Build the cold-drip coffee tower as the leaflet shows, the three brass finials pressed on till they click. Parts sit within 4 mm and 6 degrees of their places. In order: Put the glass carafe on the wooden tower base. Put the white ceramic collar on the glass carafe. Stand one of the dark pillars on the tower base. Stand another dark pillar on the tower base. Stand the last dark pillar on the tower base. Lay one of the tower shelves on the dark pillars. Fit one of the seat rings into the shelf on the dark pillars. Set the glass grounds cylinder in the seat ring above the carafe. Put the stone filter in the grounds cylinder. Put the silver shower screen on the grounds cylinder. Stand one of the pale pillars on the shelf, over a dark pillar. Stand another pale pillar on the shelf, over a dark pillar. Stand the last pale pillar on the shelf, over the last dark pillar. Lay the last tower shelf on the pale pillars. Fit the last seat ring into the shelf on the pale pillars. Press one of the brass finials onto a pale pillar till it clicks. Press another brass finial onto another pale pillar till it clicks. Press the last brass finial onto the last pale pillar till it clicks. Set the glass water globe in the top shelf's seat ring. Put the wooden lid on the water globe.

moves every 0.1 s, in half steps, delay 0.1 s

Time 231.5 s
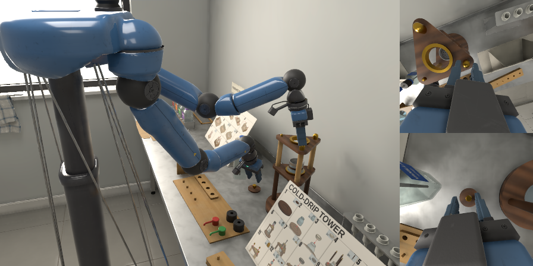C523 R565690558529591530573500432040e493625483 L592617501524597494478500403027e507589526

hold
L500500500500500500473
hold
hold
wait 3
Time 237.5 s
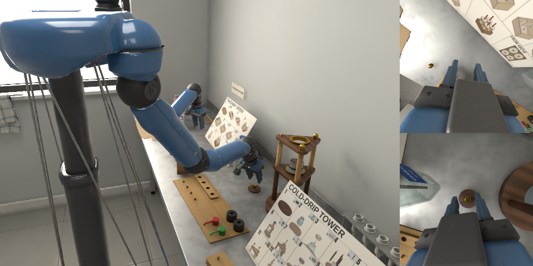C523 R566691558529591531573500432040e494625484 L499667660512598516572502431040e452631585

L410546534495484503500
L409546530495484503500
L408548526493482504500
L411550523493482504500
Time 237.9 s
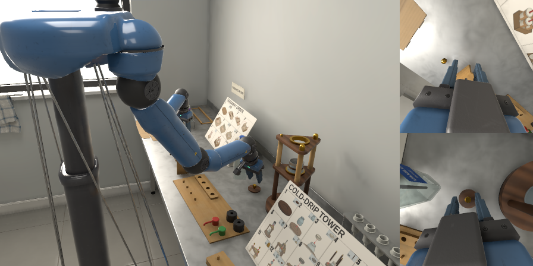C523 R566691558529591531573500432040e494625484 L479677667508599512581501441040e444632587

L414554520493484504500
R500500500 L419556515493486504500
L440550509495488503500
L464540503499492502500
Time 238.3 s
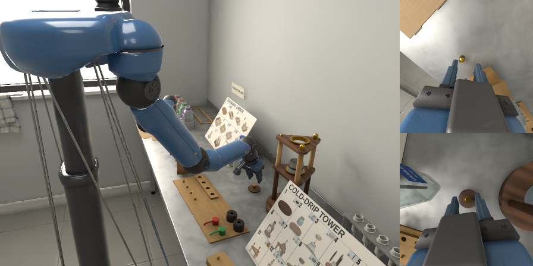C523 R566691558529591531573500432040e494625484 L460690671504600507587500451040e439631590

L482522501
hold
L500498500500500500500
hold
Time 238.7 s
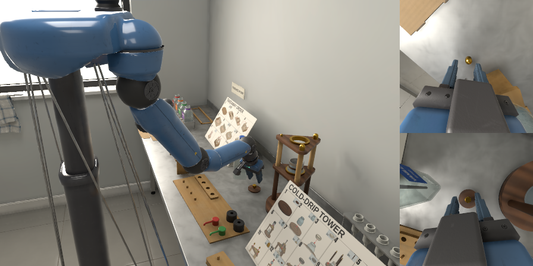C523 R566691558529591531573500432040e494625484 L457694671503600506588500453040e437631590

R500502500 L502502499
R498518499 L506514498
R497536497502500499500 L512528497
R499538498 L510536497
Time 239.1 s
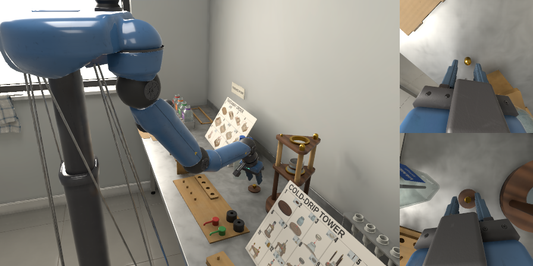C523 R566694558529591531573500432040e494624484 L458696671503600506588500453040e437631590

R499528498 L504538499
R500514500 L500530500
L499520498
L499510498
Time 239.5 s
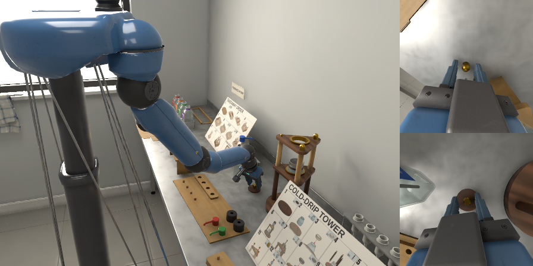C523 R566699558529590531573500432040e495624485 L459704671503600506588500453040e438631591

hold
hold
R499500498500500500460
L500500500
R500500500
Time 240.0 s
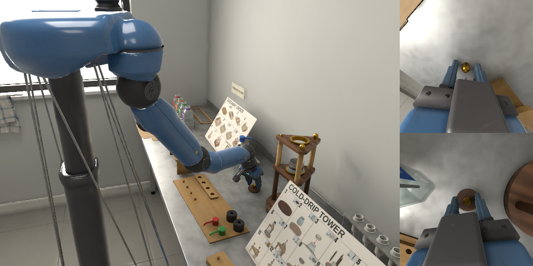C523 R566699558529590531573500432040e495624485 L459704671503600506588500453040e438631591

hold
R500500500
hold
L500500500498500501460
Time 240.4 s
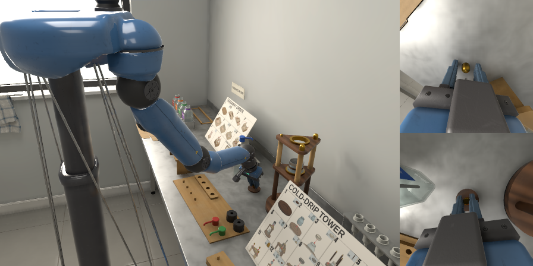C523 R566699558529590531573500432017e495624485 L459705671503600506588500453040e438631591

hold
L500500500500500500500
hold
hold
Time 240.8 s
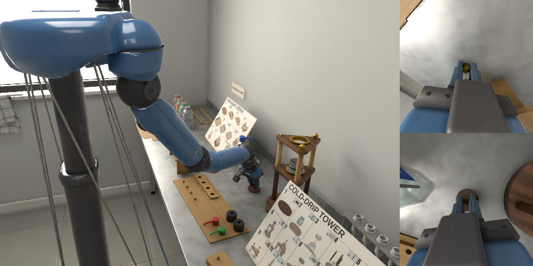C523 R566699558529590531573500432017e495624485 L459705671503600506588500453019e438630592

hold
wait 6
R500482500 L501476502
R500464500 L505450503
R500458500 L518430499500504500500
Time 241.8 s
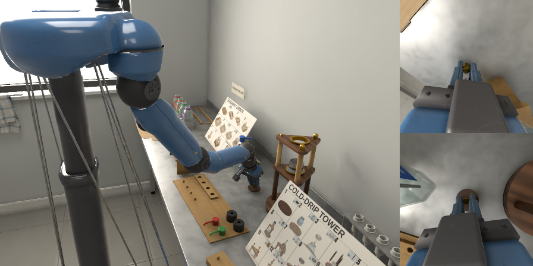C523 R566697558529590531573500432017e495624484 L459701671503600506588500453018e438631591

R500462500 L533420493500508500500
R500476500 L551422483502510499500
L565432473502512499500
L573442464500516500500
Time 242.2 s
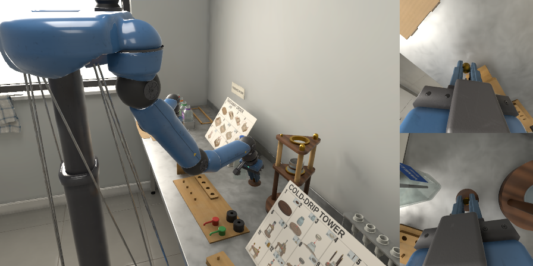C523 R566690558529590531573500432017e494625483 L468685669504600507585501448018e440631590

L576450458499516498500
L576460451501516498500
L577466447502518499500
L576468441500518500500
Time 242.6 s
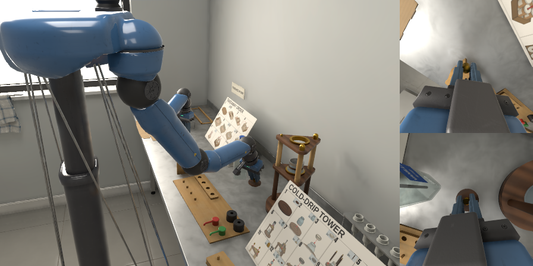C523 R566691558529590531573500432017e494625483 L485674659505600508578501437018e445632586

L573472438499518498500
L569476432501518498500
L566478429501518498500
L565478425501518498500
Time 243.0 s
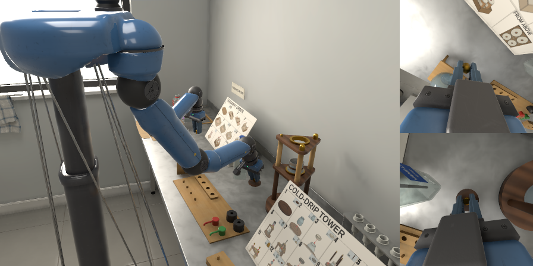C523 R566691558529590531573500432017e494625483 L501668644507599508568501427018e450633580

L560480422499518498500
L554482420499518498500
L548484422501518498500
L535488435499516498500
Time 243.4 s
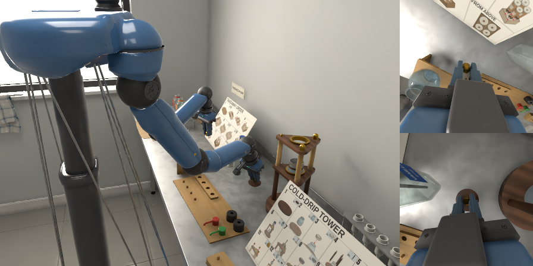C523 R566690558529590531573500432017e494625483 L514664627509599508558501418018e453634574

L521492455499510498500
L510494477499504498500
hold
hold
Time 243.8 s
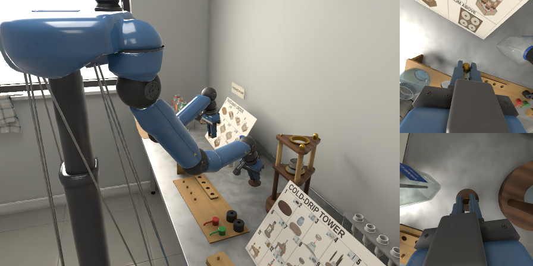C523 R566690558529590531573500432017e494625483 L518662618510599507552501415018e454635570

hold
B499499500
B493494501
B483486502
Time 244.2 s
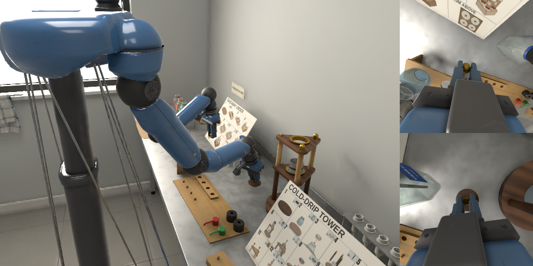C523 R566691558529591531573500432017e493625483 L518663618510599507552500415018e453635569

B474478503
B470474503
B471476503
B479483502
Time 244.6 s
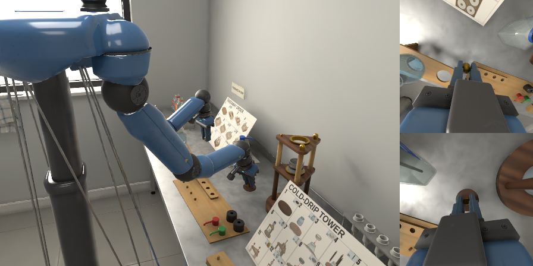C523 R557690547529590532574500432017e486625473 L508662607510599507553501415018e446635559

B491492501
hold
hold
L506506507
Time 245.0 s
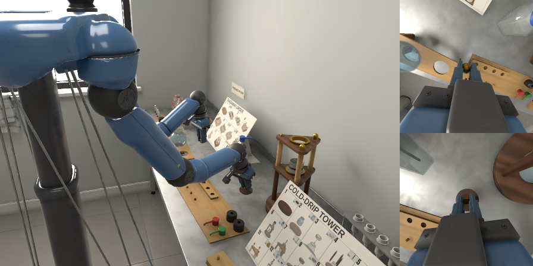C523 R553690542529590532574500433017e482625466 L505662602511599507553501415018e441635552

hold
hold
hold
hold
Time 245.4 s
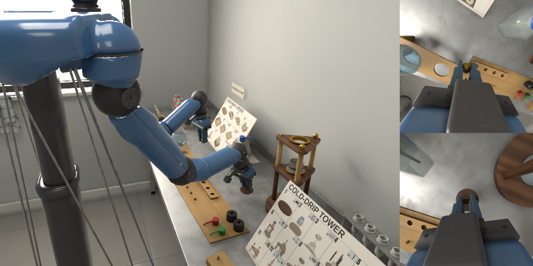C523 R554690543529590532574500433017e483625467 L505662603510599507553501415018e442635553

hold
hold
L513480503503502495500
L524454498508504490500
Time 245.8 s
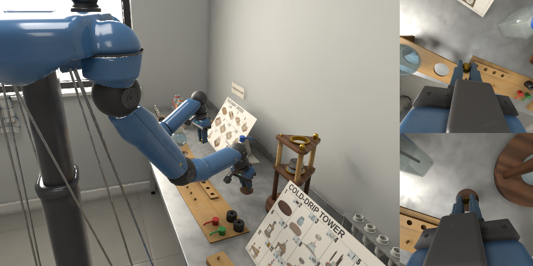C523 R554691543528591532574500433017e482625467 L506662603511599507553500415018e441635553

L542438485511506485500
L557434473512510482500
L569438462511514485500
L575446456507514488500
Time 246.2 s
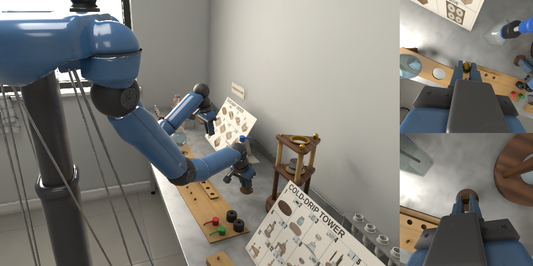C523 R554690543529590532574500433017e482625467 L516649599523596514548502412018e445634553

L579452453504514491500
L578458451502516493500
L577462447501516496500
L579464445499514496500
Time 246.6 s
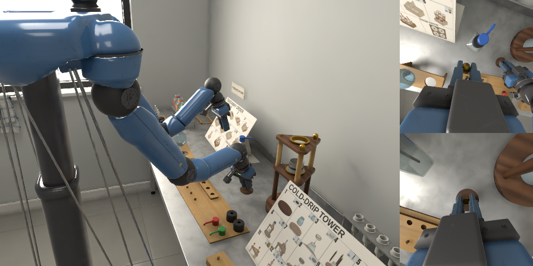C523 R554691543529590532574500433017e482625467 L534639588530594514537502407018e455630552

L579466445498514499500
L577468445498514501500
L576470441497514503500
L573470440497512505500
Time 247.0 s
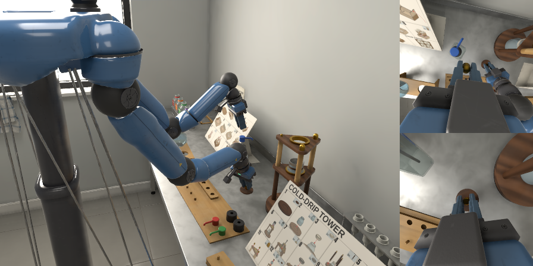C523 R554690543529590532574500432017e482625467 L551632576531595510527501404018e468622550

L570468436498512507500
L567468433498512507500
L563468432498512507500
L560466429498512509500
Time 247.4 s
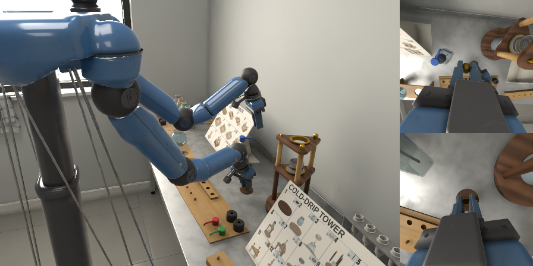C523 R554691543529590532574500432017e482625467 L567625561526596505518500402018e482611546

L555464426497512511500
L550464423497512513500
L542466421498512515500
L531470422498512515500
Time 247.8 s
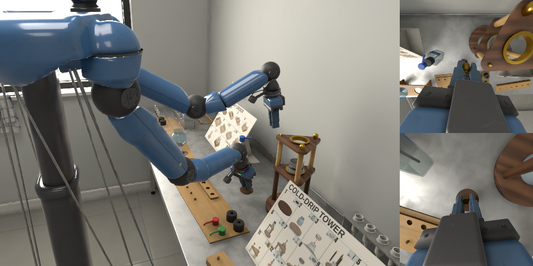C523 R554691543529590532574500432017e482625467 L579618544517599501509500400018e495595540

L519486437500510515500
L505502457501506510500
L501504479499502504500
hold
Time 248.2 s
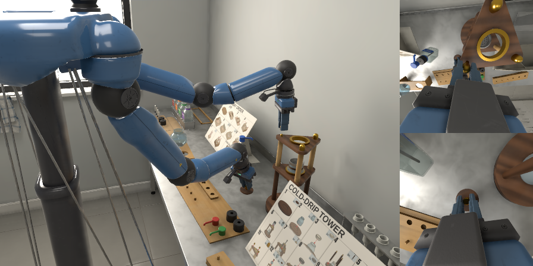C523 R554690543529590532574500433017e482625467 L583616532507600501503500400018e502581533

hold
L498500501
hold
hold
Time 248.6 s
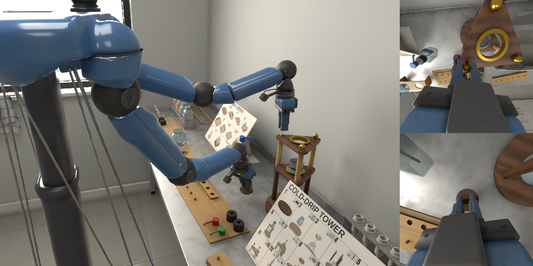C523 R554691543529590532574500433017e482625467 L583616532507600500503500400018e502580532

L499500498
L499500498
hold
hold
L496510499
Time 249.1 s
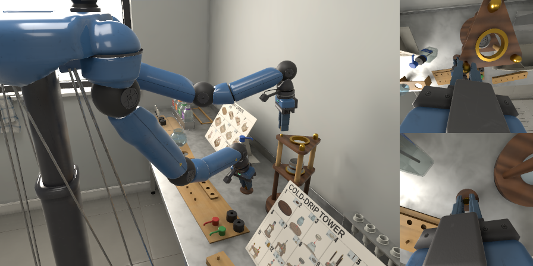C523 R554691543529590532574500433017e482625467 L583616532507600500503500400018e502580532

L493520498501500502500
L495520497
L498516499
L498516501
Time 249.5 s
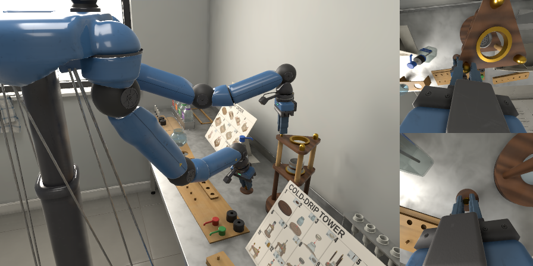C523 R554690543529590532574500433017e482625467 L582619531506600500503500400018e501582532

L500514500
L500508500
hold
hold
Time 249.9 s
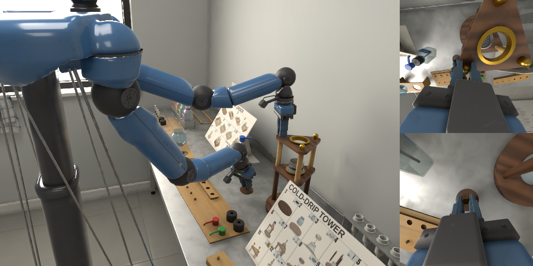C523 R554690543529590532574500433017e482625467 L582622532506600500503500400018e501583532

L500502500500500500510
L500502500500500500508
hold
hold
L500488500
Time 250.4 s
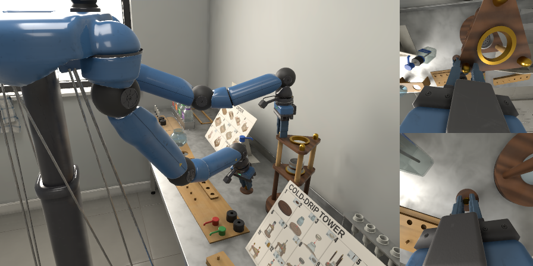C523 R554691543529590532574500433017e482625467 L582623532506600500503500400028e501584532

L498470501
L498466499
L496478499
L496488499
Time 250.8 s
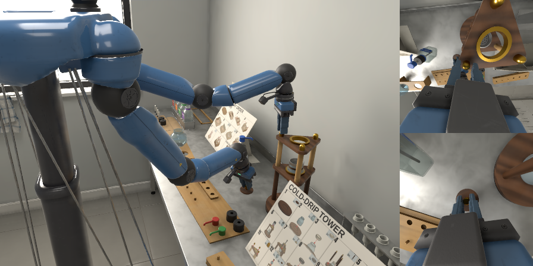C523 R554690543529590532574500433017e482625467 L582618532506600500503500400026e501582532

hold
hold
L500500500500500500473
hold
hold
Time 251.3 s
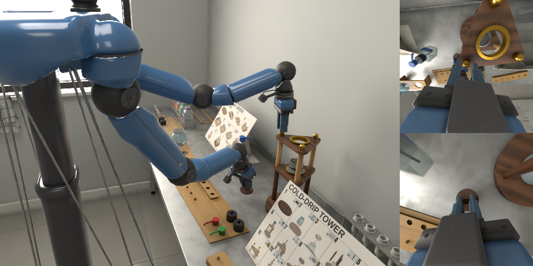C523 R554691543529590532574500433017e482625467 L581617531506600500503500400026e501582532

hold
hold
hold
hold
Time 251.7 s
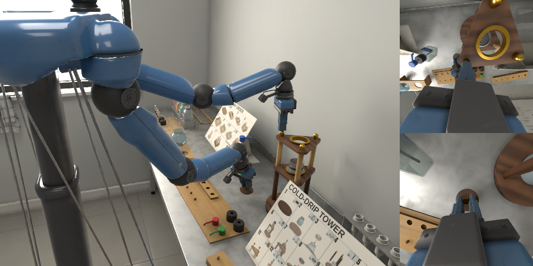C523 R554690543529590532574500433017e482625467 L581617531506600500503500400000e501582532

L500506500
L500514500
L500522500499500502500
L500530500
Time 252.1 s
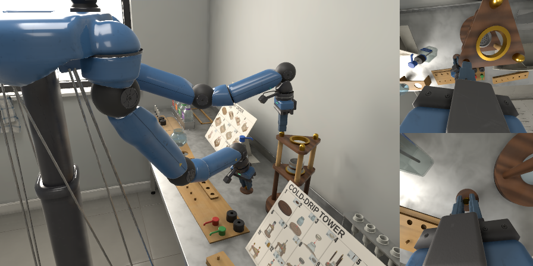C523 R554690543529590532574500433017e482625467 L582618531507600500503500400000e501582532

L500540500499500504500
L501546502
L501548502500500506500
L501552502
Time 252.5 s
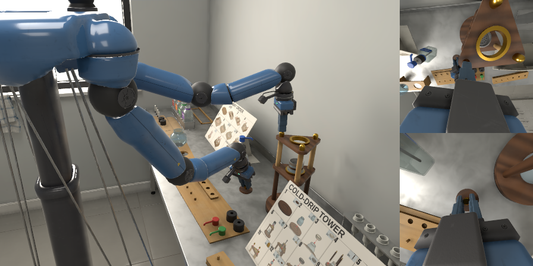C523 R553690543529590532574500433017e482625467 L582618531507600500503500400000e502581532

hold
hold
L498530501
L496506501
L503482503
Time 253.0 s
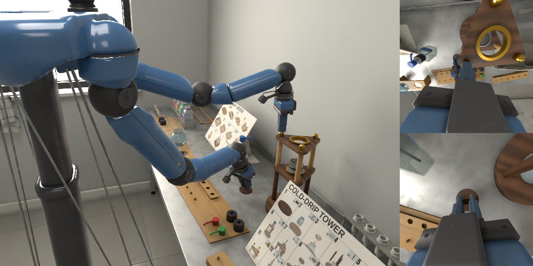C523 R553690543529590532574500433017e482625467 L581618531506600500503500400000e502581532

L505460511499498498540
L501452543499494488540
L495464576499488482540
L486490597501484481540
